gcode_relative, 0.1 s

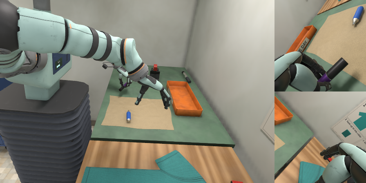R 505 -243 1037, 0 0 -100, 100 0 0, 81, tips 13 -10 103, 18 89 104, 3 90 105. L 373 181 881, 0 0 -100, -95 32 0, 13, tips 13 -25 104, 18 -50 106, 3 -51 105. Base. Camera 455 -740 1357, 0 87 -49, 100 4 6

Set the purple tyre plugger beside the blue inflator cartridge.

T2 G91 G1 X5.9 Y-16.5 Z-0.9 A0.0 B-0.4 C3.8 S0.0
